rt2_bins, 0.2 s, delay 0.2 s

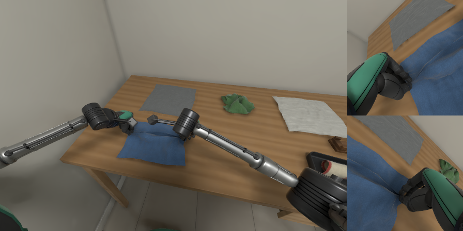R 463 18 914, -1 0 -100, 100 -7 -1, 0, tips 15 42 123, 21 54 126, 3 51 125, -13 47 122, -28 49 110. L 473 250 908, 3 0 -100, -100 7 -3, 0, tips 15 -34 124, 21 -47 125, 4 -44 123, -12 -47 122, -28 -50 110. Base. Head 7 41. Camera 106 10 1385, 71 9 -70, 12 -99 -1

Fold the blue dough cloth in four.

0 128 128 135 128 128 128 255 128 128 128 128 128 128 128 128 128 128 128 128 128 128 128 128 128 136 128 128 128 255 128 128 128 128 128 128 128 128 128 128 128 128 128 128 128 128 128 128 128 128
